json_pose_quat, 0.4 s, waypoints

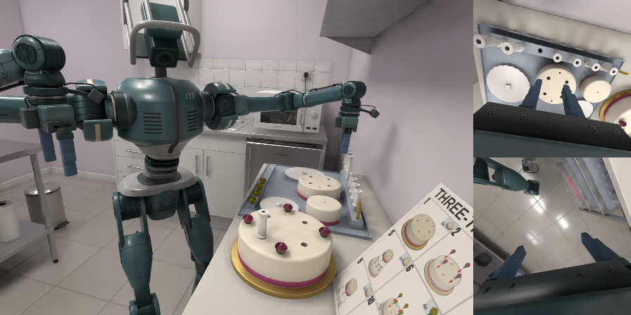R 302 -308 252, 0 0 -100, 96 29 0, 110. L 373 557 194, 1 -1 -100, 64 -76 1, 40. Base. Camera 927 -282 438, -79 53 -30, 54 84 4
{"right": {"position": [0.302, -0.308, 0.252], "rotation": [0.001, 0.595, 0.803, -0.001], "gripper": 0.110}, "left": {"position": [0.373, 0.557, 0.194], "rotation": [0.006, 0.939, 0.343, 0.001], "gripper": 0.040}, "base": [0.000, 0.000, 0.000]}

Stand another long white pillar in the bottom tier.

{"left": {"position": [0.342, 0.657, 0.185], "rotation": [0.002, 0.941, 0.339, 0.004]}}
